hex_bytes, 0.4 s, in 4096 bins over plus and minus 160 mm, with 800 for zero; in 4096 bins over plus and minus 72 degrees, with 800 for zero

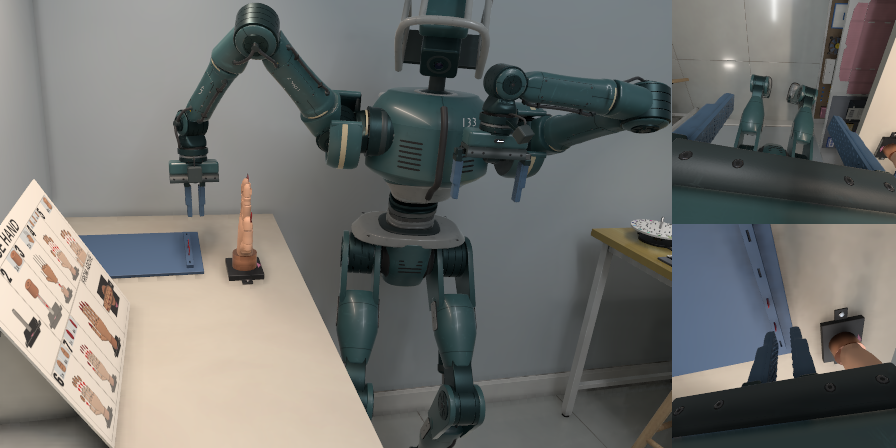R -301 472 1307, 5 100 -8, 96 -3 28, 16. L 310 306 1060, 0 100 0, -100 0 -6, 110. Base. Camera 586, 3 34 94, 100 -7 0

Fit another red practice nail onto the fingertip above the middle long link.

8D074DA0F8167E07F3DAE800800800800800800000800800800
